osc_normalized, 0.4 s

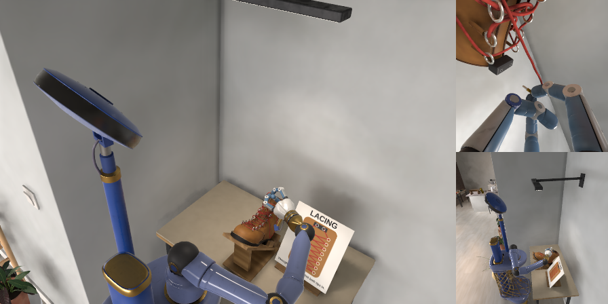R 550 -40 1123, 46 89 -4, -53 31 79, 13, tips 0 27 99, 8 3 133, -8 3 133. Base. Camera -517 -618 2174, 65 50 -57, 62 -79 2

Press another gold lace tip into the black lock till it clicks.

[0.065, -0.002, -0.076, 0.000, 0.000, 0.000, 1.00, 0.000, 0.000, 0.000, 0.000, 0.000, 0.000, 0.000, 0.000, 0.000, 0.000, 0.000, 0.000]
